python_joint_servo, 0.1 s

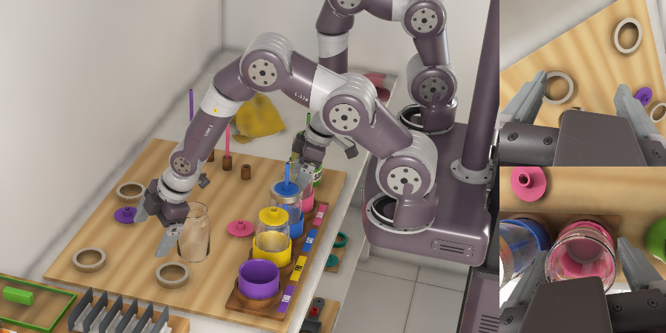R joints -11 14 49 121 -1 -23 0, 335 -132 113, 31 7 -95, 21 -98 0, 88. L joints 3 47 8 98 -4 4 53, 568 215 142, 38 2 -92, 73 -62 29, 90. Torso joints 741. Base. Camera -24 1515 1211, 24 -81 -53, -96 -29 2
right.servo_j([-0.199, 0.244, 0.861, 2.117, -0.019, -0.401, 0.008])
right.gripper.move(0.088)
left.servo_j([0.048, 0.828, 0.131, 1.711, -0.074, 0.074, 0.932])
left.gripper.move(0.090)
torso.move(0.741)
base.move(0.000, 0.000, 0.000)

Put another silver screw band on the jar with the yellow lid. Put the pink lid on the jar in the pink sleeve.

right.servo_j([-0.198, 0.240, 0.858, 2.120, -0.021, -0.397, 0.009])
left.servo_j([0.041, 0.974, 0.085, 1.546, -0.010, 0.099, 0.649])
